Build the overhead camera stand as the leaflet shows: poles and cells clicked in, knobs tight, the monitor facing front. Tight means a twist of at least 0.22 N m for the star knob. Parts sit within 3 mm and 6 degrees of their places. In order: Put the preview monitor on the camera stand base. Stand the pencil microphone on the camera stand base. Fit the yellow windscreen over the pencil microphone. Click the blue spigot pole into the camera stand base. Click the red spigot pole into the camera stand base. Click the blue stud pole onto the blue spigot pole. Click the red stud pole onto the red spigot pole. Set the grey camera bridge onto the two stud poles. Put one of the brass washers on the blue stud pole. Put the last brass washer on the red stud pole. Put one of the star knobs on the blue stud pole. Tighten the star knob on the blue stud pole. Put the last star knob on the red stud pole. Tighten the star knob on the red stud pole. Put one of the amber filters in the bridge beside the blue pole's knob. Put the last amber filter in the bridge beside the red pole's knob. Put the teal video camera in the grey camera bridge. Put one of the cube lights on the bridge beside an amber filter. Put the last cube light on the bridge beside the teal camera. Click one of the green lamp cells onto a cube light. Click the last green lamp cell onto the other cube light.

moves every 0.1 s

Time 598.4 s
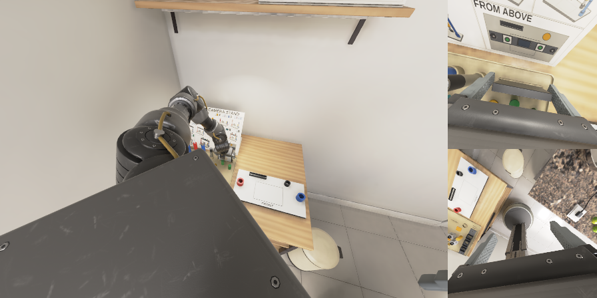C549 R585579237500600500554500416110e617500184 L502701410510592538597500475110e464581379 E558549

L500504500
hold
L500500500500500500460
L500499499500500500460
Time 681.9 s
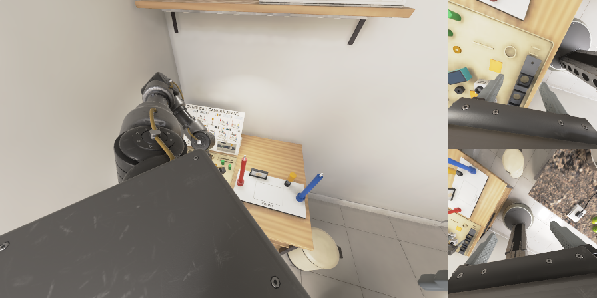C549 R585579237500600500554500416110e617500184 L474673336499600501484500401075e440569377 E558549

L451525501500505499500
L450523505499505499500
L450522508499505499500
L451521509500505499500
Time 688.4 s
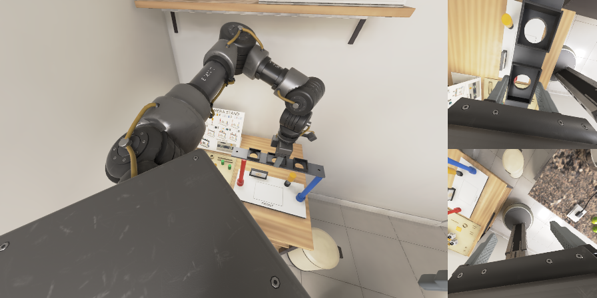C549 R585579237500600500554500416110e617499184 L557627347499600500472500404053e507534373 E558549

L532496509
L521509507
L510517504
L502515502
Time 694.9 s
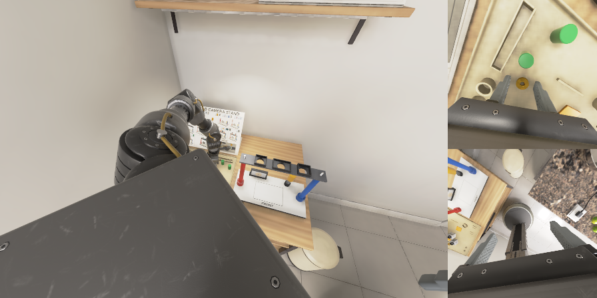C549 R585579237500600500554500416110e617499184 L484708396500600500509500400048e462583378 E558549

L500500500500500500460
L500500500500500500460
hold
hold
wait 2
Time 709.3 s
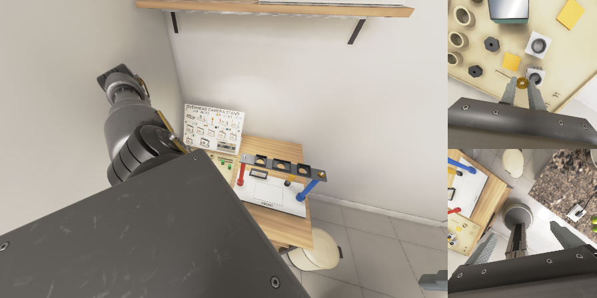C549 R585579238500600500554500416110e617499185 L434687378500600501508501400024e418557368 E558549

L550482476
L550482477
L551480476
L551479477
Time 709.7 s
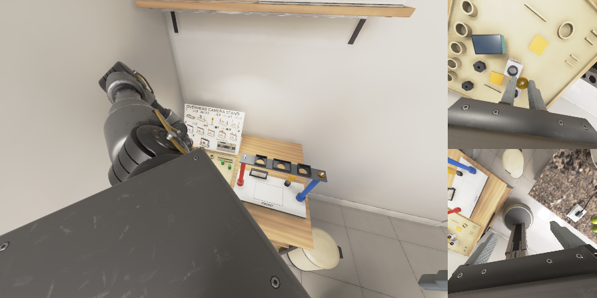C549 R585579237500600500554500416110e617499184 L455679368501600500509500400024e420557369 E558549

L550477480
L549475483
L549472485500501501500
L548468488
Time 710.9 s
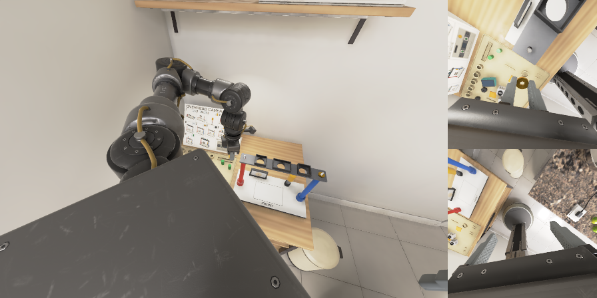C549 R585578237500600500554500416110e617499184 L510636359500600500508500400024e457555382 E558549

L534464503e532464502
L529478503e527472500
L523492503e523483499
L514507502e514492500
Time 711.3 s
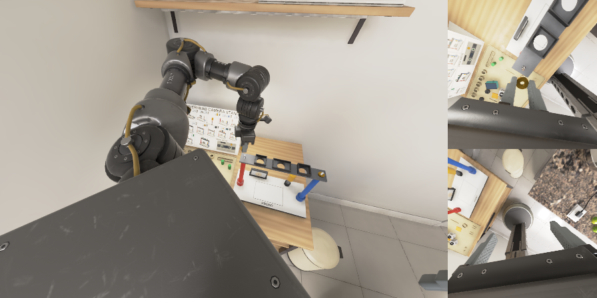C549 R585579238500600500554500416110e617499185 L522626361500600500508500400024e469543383 E558549

L506516501e509497500
L501513500e504500500
L500505500500501499500
hold
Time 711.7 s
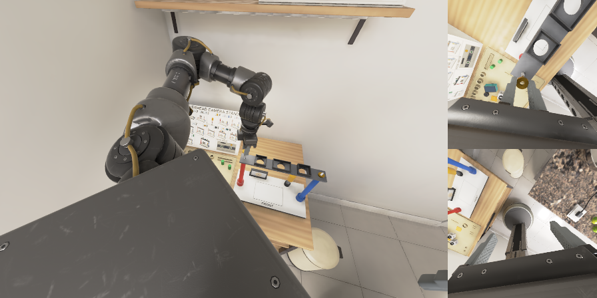C549 R585579237500600500554500416110e617499184 L524631361500600500507500400024e472543382 E558549

hold
hold
L500506499e504498499
L500513499e506498499
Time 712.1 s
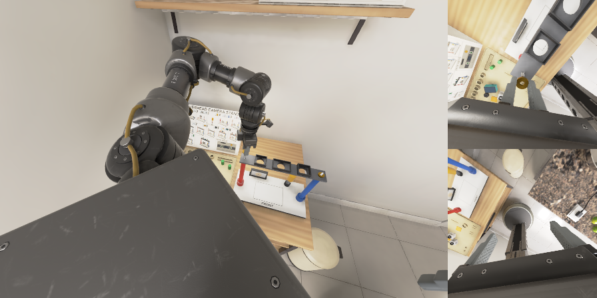C549 R585579238500600500554500416110e617499185 L524632361500600500507500400024e472543383 E558549

L501515500e505502500
L501514500e504505500
L500514500
L499513499
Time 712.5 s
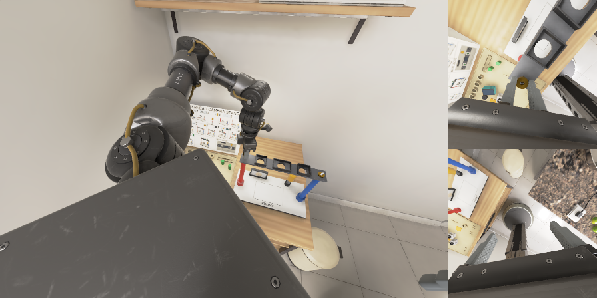C549 R585578237500600500554500416110e617499184 L524638361500600500507500400024e474544383 E558549

L499512499
L500511500
L500507500
hold
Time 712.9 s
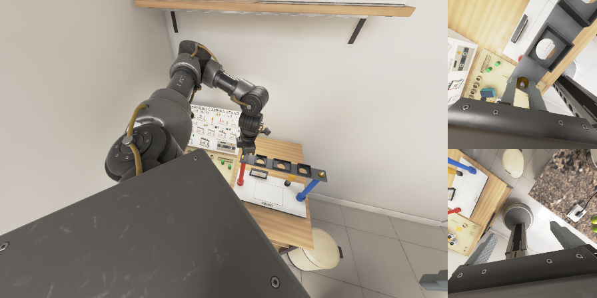C549 R585578237500600500554500416110e617499184 L524642361500600500507500400024e475546383 E558549

hold
hold
L500500500500500501516
hold
hold
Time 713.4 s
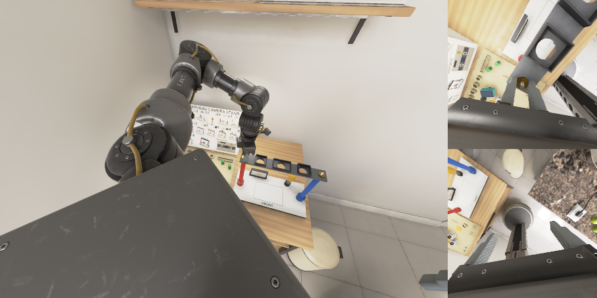C549 R585578237500600500554500416110e617499184 L524642361500600500507500400025e475546383 E558549

hold
hold
hold
L500492500
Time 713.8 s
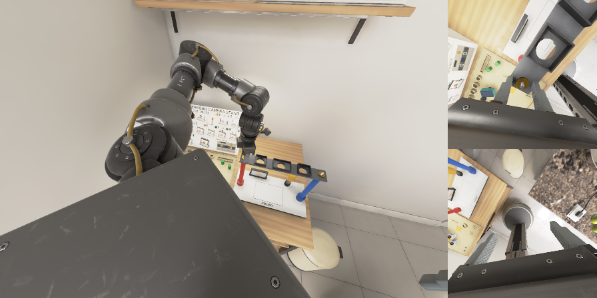C549 R585578237500600500554500416110e617499184 L524642361499600500507500400040e475546383 E558549

L500478500
L499468501500499499504
L497468503500498500500
L492481511500495500500
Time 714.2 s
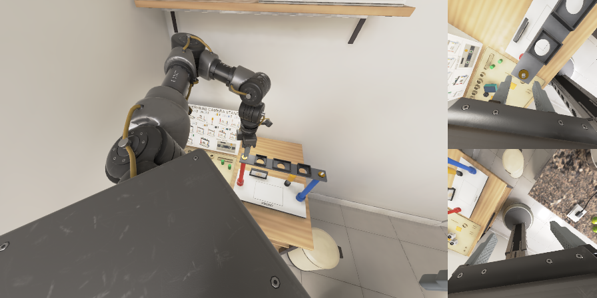C549 R585578238500600500554500416110e617499184 L523630362500600500509500400044e471541383 E558549

L487499523500491500500
L481514534500487500500e475508500
L477522541500485500500
L475525543500484500500
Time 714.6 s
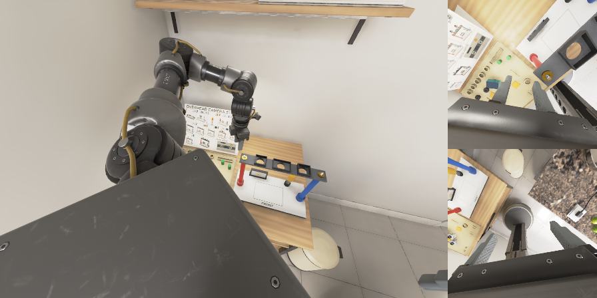C549 R585579237500600500554500416110e617499184 L515636376500600500527500404044e461544382 E558549

L475526543500483500500
L475525543500483500500
L475525543501483500500
L473526541501483500500
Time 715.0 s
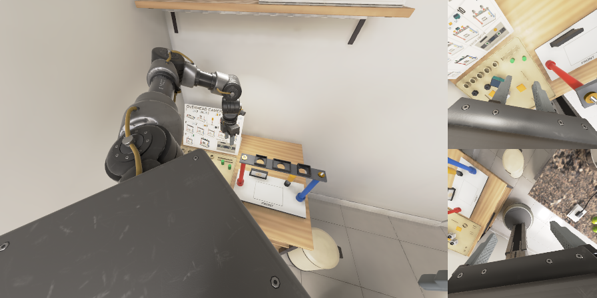C549 R585579238500600500554500416110e617499184 L505647393500600499549500413044e453550382 E558549

L471528539501482500500
L468530535501481500500
L465530530501481500500
L461530523501481500500
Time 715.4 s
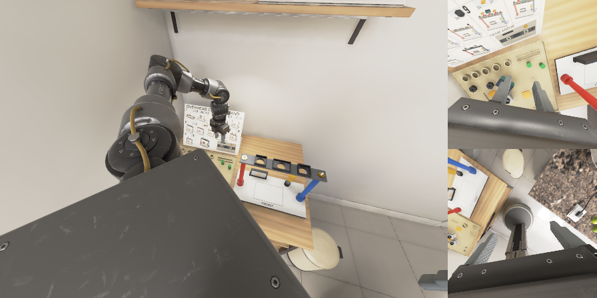C549 R585579237500600500554500416110e617499184 L491659407500600499571500429044e448556381 E558549

L459531516500481500500
L456532509500481500500
L455532503501481499500
L454531497501482500500
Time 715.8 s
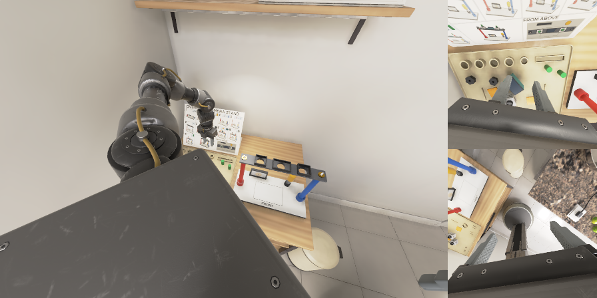C549 R585579237500600500554500416110e617499184 L473672410500600500587500451044e442561379 E558549

L454530492501482500500
L454530489500483500500
L454530488500483499500
L455529488500484500500
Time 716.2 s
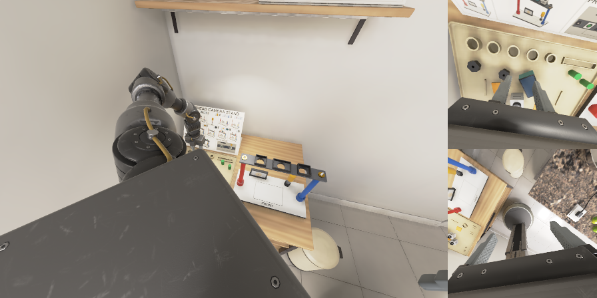C549 R585579238500600500554500416110e617499184 L454685406500600499596500474044e435564376 E558549

L458527489501485500500
L468524491501488500500
L480523494500492500500e501515498
L491517497
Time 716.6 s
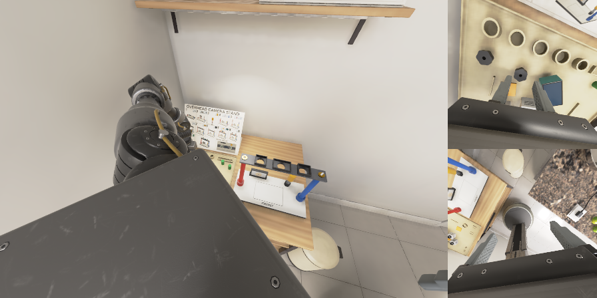C549 R585579237500600500554500416110e617499184 L443695403500600499599500488044e433569375 E558549

L497509499
hold
hold
hold
L500507500
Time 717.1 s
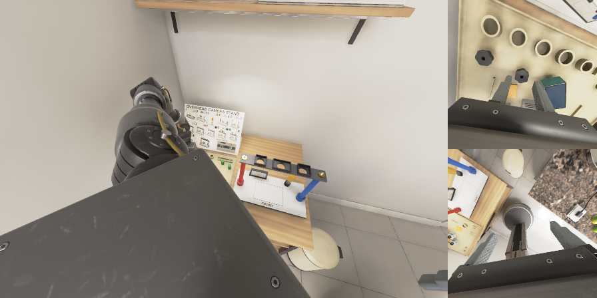C549 R585579238500600500554500416110e617499184 L442696403500600500599500488044e434571375 E558549

L499515500501501500500
L499518499
L499516500
L500514499
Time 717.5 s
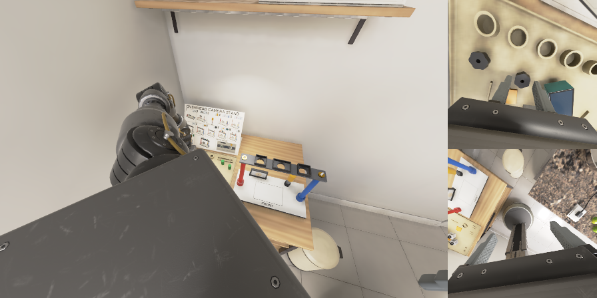C549 R585579237500600500554500416110e617499184 L442703402500600500599500487044e437576374 E558549

L500512499
L500507500500500500500
hold
L500500500
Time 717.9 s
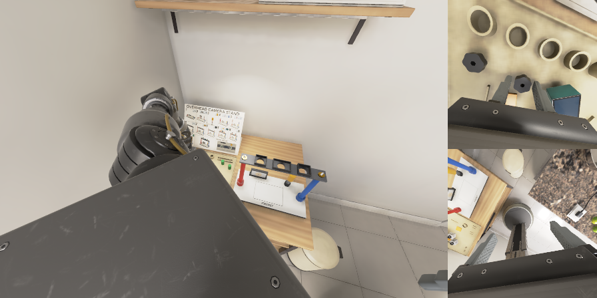C549 R585579237500600500554500416110e617499184 L442706402500600500599500487044e439579374 E558549

L500500499500500500460
L500500499500500500460
L500500500500500500460
L500500500500500500465
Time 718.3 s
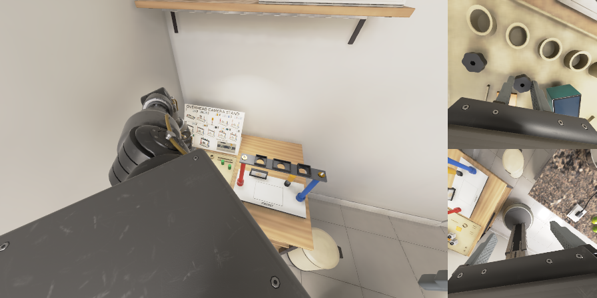C549 R585579237500600500554500416110e617499184 L442706402500600500599500487034e439579374 E558549

L500498500
L500492500
L500487500
L500489500
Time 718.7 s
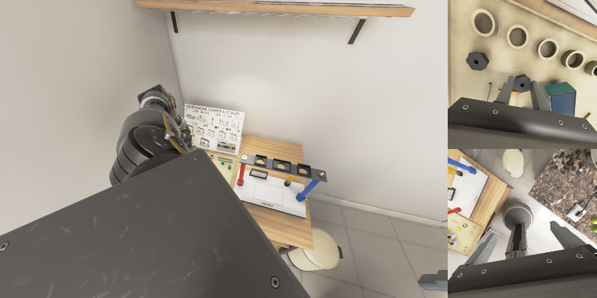C549 R585579237500600500554500416110e617499184 L442703402500600500599500487034e437577374 E558549

hold
hold
hold
L501484499
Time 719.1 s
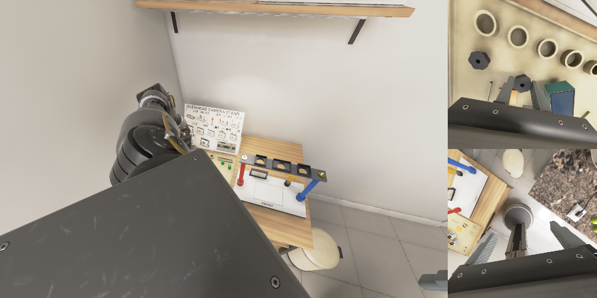C549 R585579237500600500554500416110e617499184 L442702402500600500599500487034e437576374 E558549

L503467497500499500500
L507454490500496500500
L514452481500494500500
L521458472500492500500
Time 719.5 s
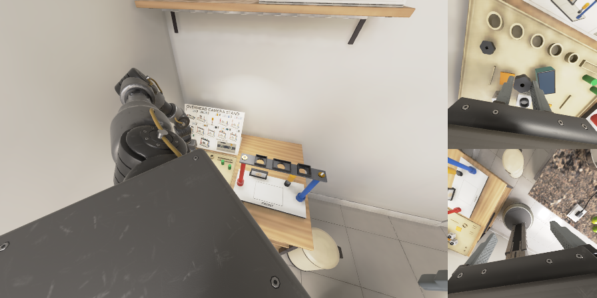C549 R585579238500600500554500416110e617499185 L446684397500600501600500493034e426563372 E558549

L527467465499490500500
L532476461499488500500
L534481459499487500500
L534484457499487500500
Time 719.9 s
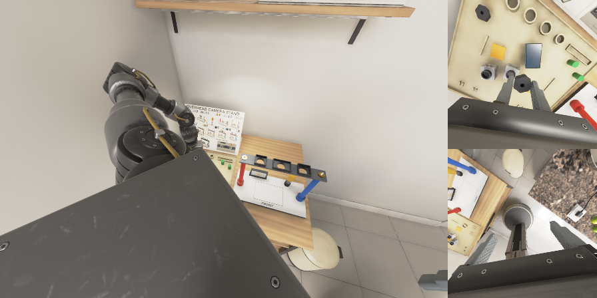C549 R585579237500600500554500416110e617499184 L459674381500600501599500510034e420558369 E558549

L534484456499487500500
L534483456499487500500
L534484457500487500500
L534484457500486500500
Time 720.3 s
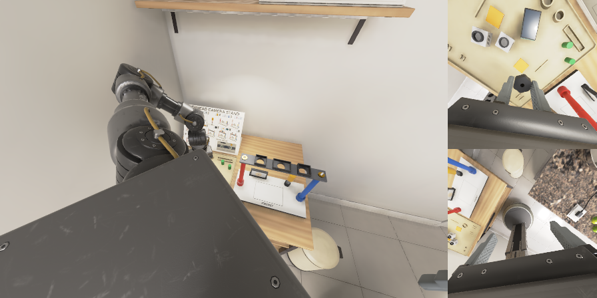C549 R585579238500600500554500416110e617499185 L473667364500600501596500529034e424559372 E558549

L534484457499486500500
L534484458499487500500e540511516
L536484459500487500500e552511519
L538483461500486500500e565511517
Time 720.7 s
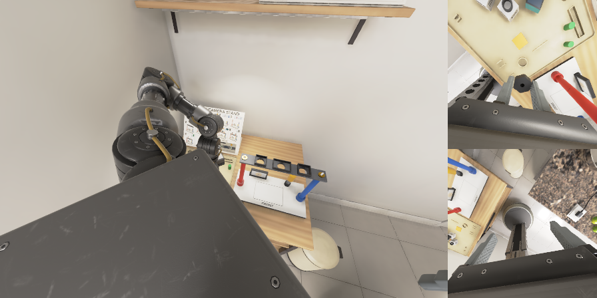C549 R585579237500600500554500416110e617499184 L488661347501600501589499546034e440564378 E558549

L539483463499485501500e573509515
L536484470499487501500e572501510
L532486476500488501500e570493505
L532487478500489500500e574474502
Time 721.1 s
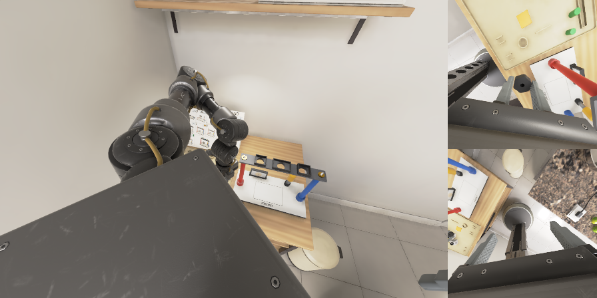C549 R585579238500600500554500416110e617499184 L502654335500600500579500561034e468565382 E558549

L537485479500488500500e580464495
L543482480500486500500e575466489
L549480481500484501500
L551480484499484500500
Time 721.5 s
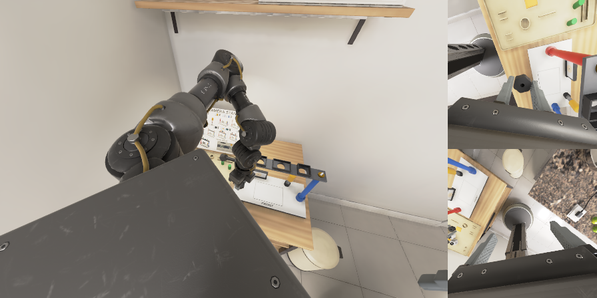C549 R585579238500600500554500416110e617499185 L520647327499600501565500576034e499552378 E558549

L552480489499485500500
L552480493500485500500
L553480498500485499500
L554481501500486499500
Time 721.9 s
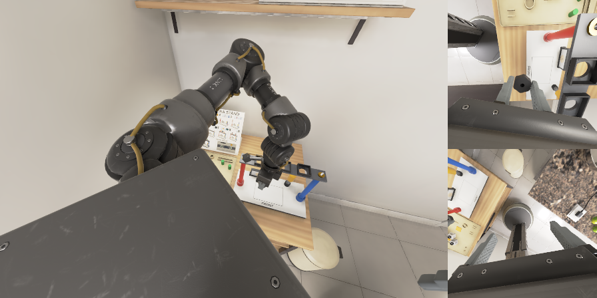C549 R585579237500600500554500416110e617499184 L542639325500600500547500588034e514543372 E558549

L554481505500486499500e521481484
L554481508500486500500e521478483
L553481510500487500500e520482483
L552482510500487499500e520488483
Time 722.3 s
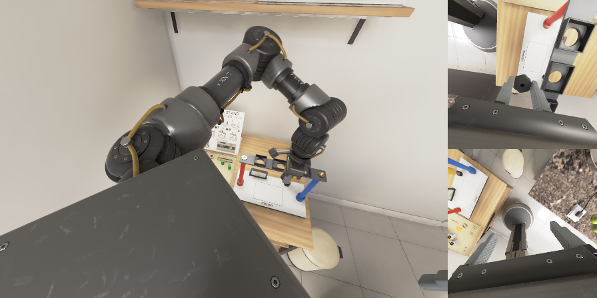C549 R585579238500600500554500416110e617499185 L564631328499600500530500596034e522535365 E558549

L553482511500487499500e522491481
L552482511500487499500e524492478
L552482511501487500500
L552482511501487500500
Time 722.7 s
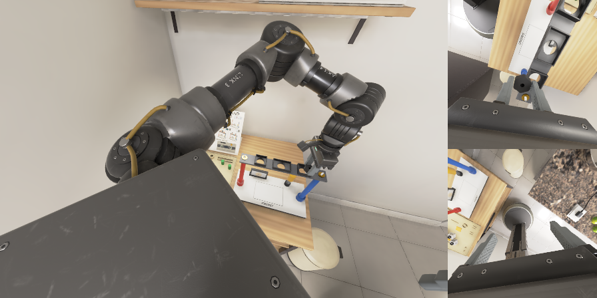C549 R585578237500600500554500416110e617499184 L585624333499600500511500599034e532532356 E558549

L551483510500487499500
L547487510500488499500
L538499508501491499500
L528510507501493499500
